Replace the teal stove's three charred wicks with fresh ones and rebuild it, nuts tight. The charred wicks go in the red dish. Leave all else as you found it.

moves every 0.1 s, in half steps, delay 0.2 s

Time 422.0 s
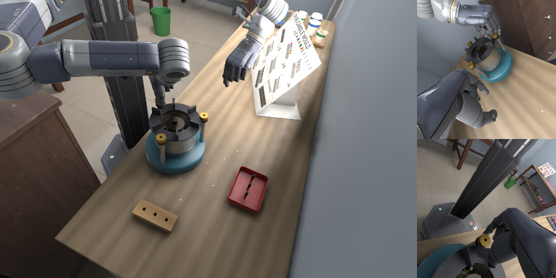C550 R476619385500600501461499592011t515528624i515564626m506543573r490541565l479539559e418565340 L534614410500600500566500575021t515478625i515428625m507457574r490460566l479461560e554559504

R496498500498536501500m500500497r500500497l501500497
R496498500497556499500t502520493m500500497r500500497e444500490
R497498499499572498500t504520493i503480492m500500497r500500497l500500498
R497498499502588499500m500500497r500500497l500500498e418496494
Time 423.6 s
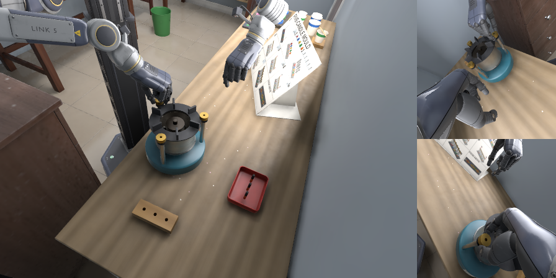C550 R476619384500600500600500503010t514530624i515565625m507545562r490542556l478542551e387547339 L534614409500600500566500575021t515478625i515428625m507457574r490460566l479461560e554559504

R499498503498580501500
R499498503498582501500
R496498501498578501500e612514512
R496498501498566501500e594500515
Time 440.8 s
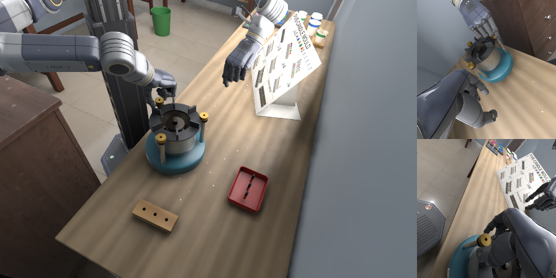C550 R476619384500600500554500584019t515523624i516570625m507544573r490540562l478539556e390563338 L533614409500600500566500575021t515478625i515428625m507457574r490460566l479461560e554559504

R498500501500410500500i499500500r500500502l501500502
R498498501498424501500r500500502
R496500501498442501500r500500502l500500502e562486510
R496500500500460500500l500500501e542478507
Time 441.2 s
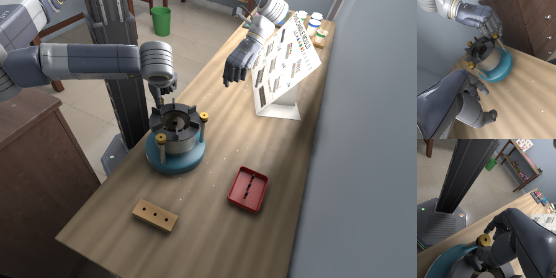C550 R476619385500600501485499599019t515523624i515571625m507543574r490540564l479539558e409566338 L534614409500600500566500575021t515478625i515428625m507457574r490460566l479461560e554559504

R497500499500480500500
hold
hold
R496498501499500498500
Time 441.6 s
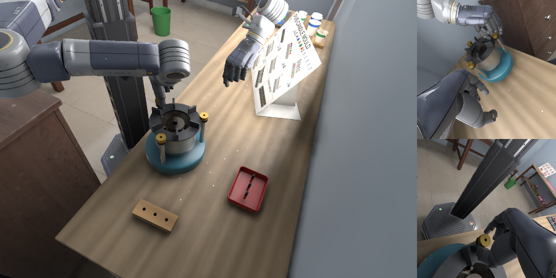C550 R476619385500600501461499592019t515523624i515571625m507543574r490540566l479539560e418564340 L534614410500600500566500575021t515478625i515428625m507457574r490460566l479461560e554559504

hold
hold
Rt500504500i500495500
hold
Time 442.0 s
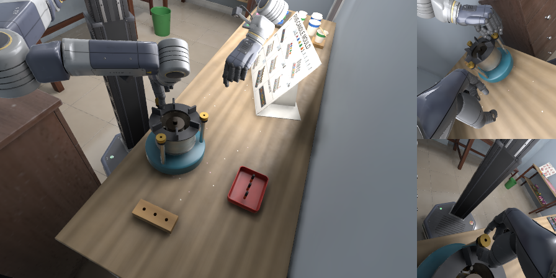C550 R476619385500600500460500592019t515523624i515571625m507543574r490540566l479539560e418564340 L534614410500600500566500575021t515478625i515428625m507457574r490460566l479461560e554559504

Ri500494500
Rt500503501i500496500
Ri500499500
Rt501500500i500497499
Rt501508497i502489497m499500499r500500499l500500499
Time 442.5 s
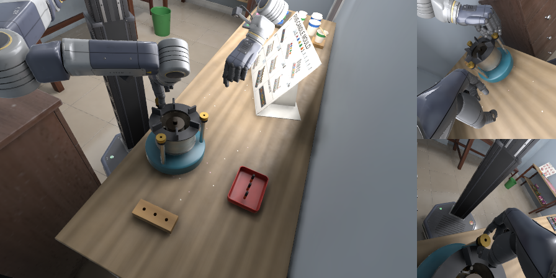C550 R476619385500600500460500592013t515527624i515566626m507543574r490540566l479539560e418564339 L534614410500600500566500575021t515478625i515428625m507457574r490460566l479461560e554559504

Rt501516495i503481494m500500497r500500497l501500497
R497500499500504500500t502521493i504477492
R497500499500520500500m500500497r500500497l501501497
R497500499500538500500m500500497r500500497
R497500499500558500500m500500497r500500497l500500498e444498490
R497498499500578500500m500500497r500500497l500500498
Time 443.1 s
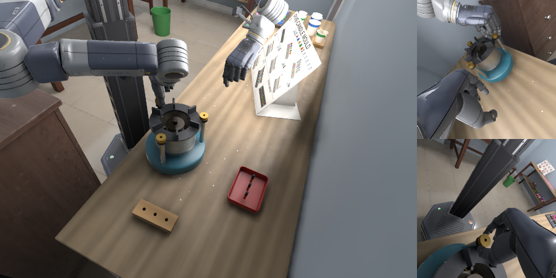C550 R476619385500600500467500594010t515529624i516564625m507544571r490540563l479539556e416564339 L534614410500600500566500575021t515478625i515428625m507457574r490460566l479461560e554559504

R496498500500594500500e405492492
R497500499499604498500m500500497r500501497l500501498
R497500499499604498500e413466504
R496498500500598500500m500500497l500501498
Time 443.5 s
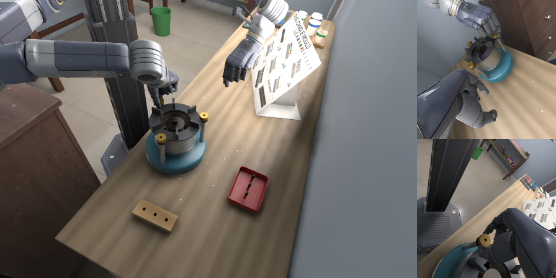C550 R476619385500600500521500598010t514529624i516564625m507544567r490540559l479540554e401564337 L534614410500600500566500575021t515478625i515428625m507457574r490460566l479461560e554559504

R496498501500584500500m500501498r499501499e458432508
R497500499499572498500e485404512
R496500500500564500500
R494500502500556500500t503519494r500501499l500501499e510456509
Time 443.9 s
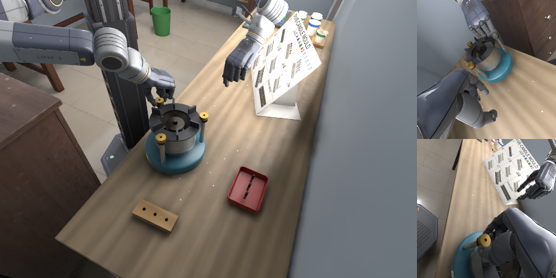C550 R476619385500600500580500559010t514529624i516564625m507544564r490541557l478541552e387553338 L534614410500600500566500575021t515478625i515428625m507457574r490460566l479461560e554559504

R494500502500556500500e503516497
R496498501500560500500
R496500501498564501500
R496500501498570501500
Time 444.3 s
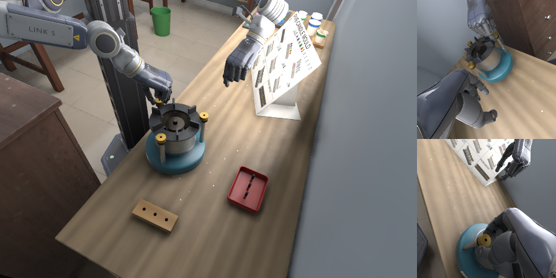C550 R476619385500600500598500518010t514529624i516564625m507545563r490542556l478542551e387543340 L534614410500600500566500575021t515478625i515428625m507457574r490460566l479461560e554559504

R496498501498576501500
R496500501498582501500e599534495
R496500501498582501500
R496498501498566501500e598518513
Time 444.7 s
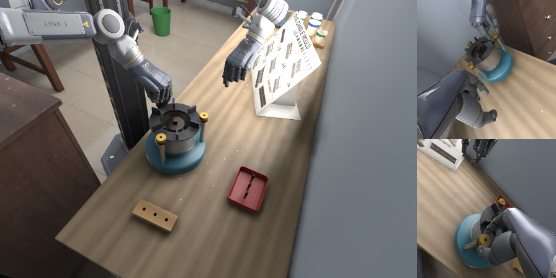C550 R476619384500600500594500467010t515529624i516564626m507545563r490542556l478542551e397553337 L534614409500600500566500575021t515478625i515428625m507457574r490460566l479461560e554559504

R497498503498550501500e576498513
R496498501498540501500
R496498501499532503500t504520494r500501500e546506514
R497498503501518502500
